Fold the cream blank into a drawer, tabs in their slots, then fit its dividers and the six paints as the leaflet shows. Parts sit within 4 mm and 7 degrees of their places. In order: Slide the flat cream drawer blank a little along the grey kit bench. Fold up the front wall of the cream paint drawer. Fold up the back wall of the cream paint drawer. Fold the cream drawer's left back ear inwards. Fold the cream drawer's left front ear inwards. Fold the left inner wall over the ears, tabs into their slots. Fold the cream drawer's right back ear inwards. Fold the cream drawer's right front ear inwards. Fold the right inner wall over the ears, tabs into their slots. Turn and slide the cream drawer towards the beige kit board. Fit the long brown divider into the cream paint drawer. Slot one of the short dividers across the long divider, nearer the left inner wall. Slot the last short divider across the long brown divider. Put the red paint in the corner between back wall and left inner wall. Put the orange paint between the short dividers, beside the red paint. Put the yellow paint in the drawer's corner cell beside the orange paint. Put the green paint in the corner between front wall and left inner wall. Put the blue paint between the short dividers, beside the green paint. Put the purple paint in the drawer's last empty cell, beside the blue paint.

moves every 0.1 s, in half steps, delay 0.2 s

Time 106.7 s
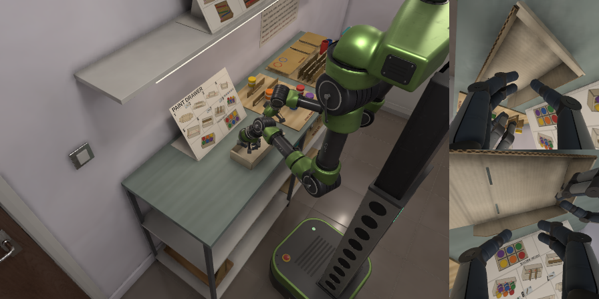C547 R540775545448584489450459424041t500471645i512530646m488530646e642721510 L529784519510593536401506511020t500519645i512482647m488482647e584723423

R489498577455490513500t500498501 L500538500
R486508578457488512500t500499500 L501526498
R484520573464490510500 L503522499
R486528557476492506500 L503520499
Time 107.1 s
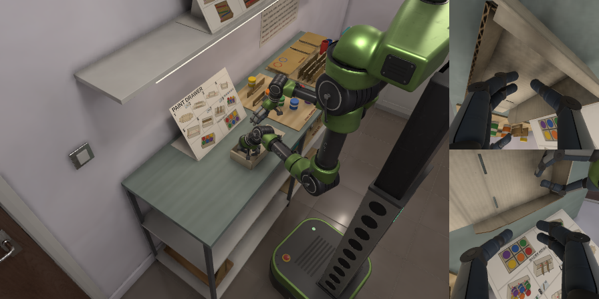C547 R538774556443576470451439438038t500472645i512528646m488528646e636718518 L529794520511593536401505516020t500519645i512482647m488482647e583723424

R488530538 L503524499
R491522518 Li500499502
L501522496
R497504503 Li500496502
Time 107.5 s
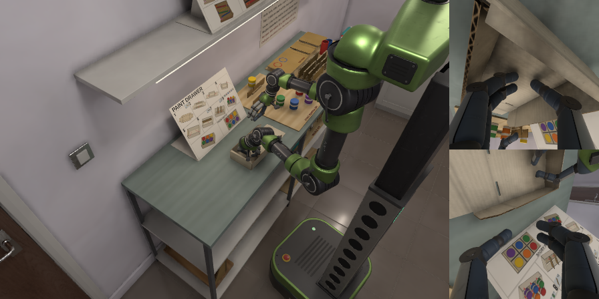C547 R536778566441567454458426447039t500471645i512528646m488528646e627712530 L529796520511593536401505516020t500519645i512482645m488482647e583723425

L501522496t500497499i500499502m500503499
Lt500493498i500502501m500506498
Lt500491497i500505500m500508497
Lt500491496i500506500m500507497
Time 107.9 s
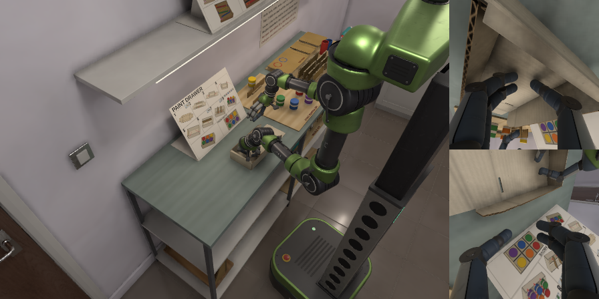C547 R535780567441567454457427447039t500471645i512528646m488528646e626711531 L529796520511593536401505515019t500518645i512481644m488483646e583723425

R503516499 Lt500495498m500504499
R504544499 Lt500508503i500501503m500493502
R515554493 Lt500510504i500501504m500492503
R516538491
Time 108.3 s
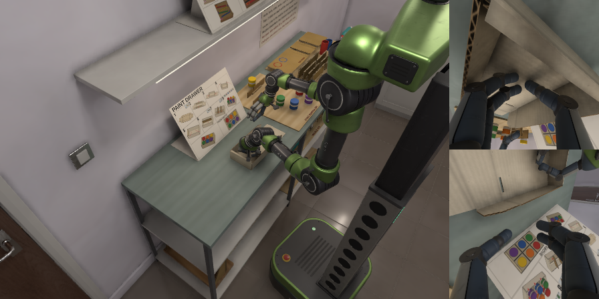C547 R535780567441567455457427447039t500471645i512528646m488528646e626712531 L530796521511593536401506515005t500509641i512483642m488490644e583723426

R512516490 Lt500507503i500500505
Lt500507503i500499506
Lt500507502i500498506
Lt500507502i500497506
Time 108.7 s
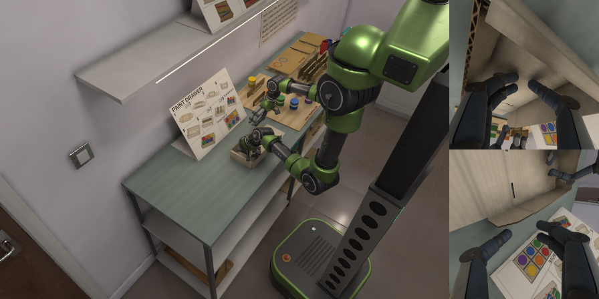C547 R538787566441567454457427447039t500471645i512528646m488528646e627712530 L529796520511593536401506515015t500515644i512483643m488483647e583723425

R497502501
L497502501500500500500i500496506
hold
Lt500499500i500495505
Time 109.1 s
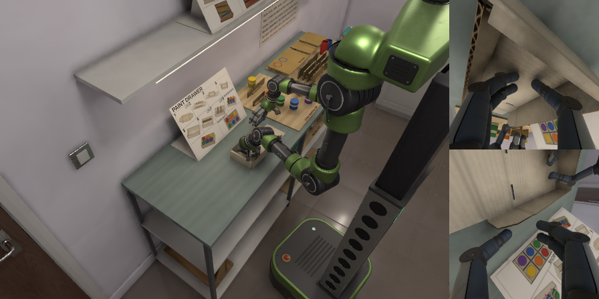C547 R538787565441567455457427447039t500471645i512528646m488528646e627712530 L529796520511593536401506515021t500521646i512484646m488482647e583723425

Lt500497499i500495503
Li500495502
R500498500 L504514499i500495501
R496498505 L505528498503498503500
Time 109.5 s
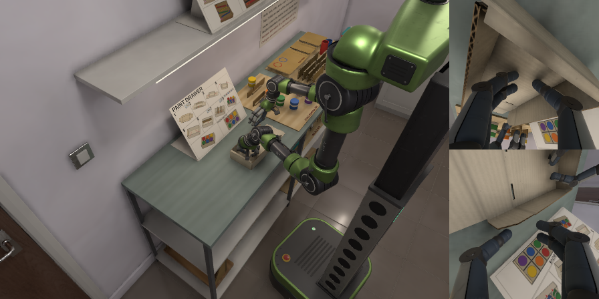C547 R537788566441567455457427447039t500471645i512528646m488528646e627712530 L529795520512593535401507516022t500522646i512482649m488482647e583723425

R496498505 L508538496t500499500i500495500
R516500487 L506538496
R536504464
R550504439 Li500494504
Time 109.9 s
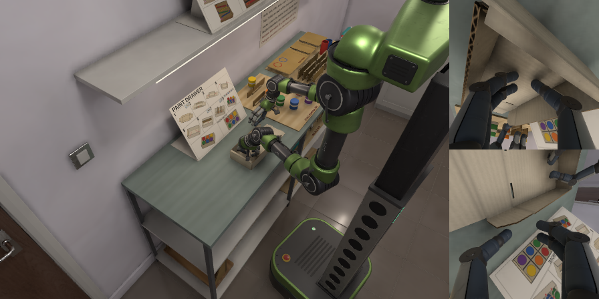C547 R537787566441567455457427447039t500471645i512528646m488528646e627712531 L529796521511592537401506515020t500520646i512483645m488482647e583723425

R545502425 L504532495499500502500
R522502410 Li500494505
R495502409
R465502421 Li500494506
